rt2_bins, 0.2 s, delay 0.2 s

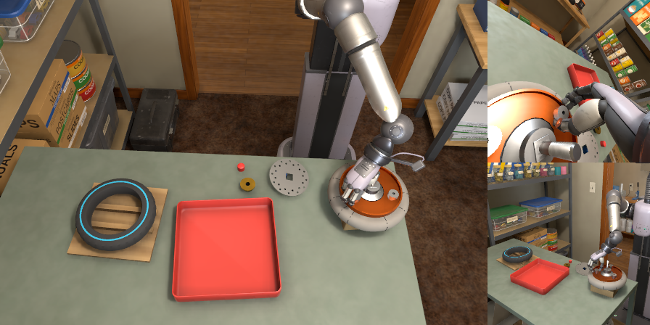R 603 -52 121, 0 1 -100, 68 -74 0, 27, tips 13 19 105, 20 59 105, 5 59 105, -8 34 55. Base. Camera 1129 -300 984, -58 -3 -81, -5 100 0

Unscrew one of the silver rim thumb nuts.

0 128 129 128 128 129 117 237 128 133 127 127 128 127 128 128 127 128 128 128 128 128 128
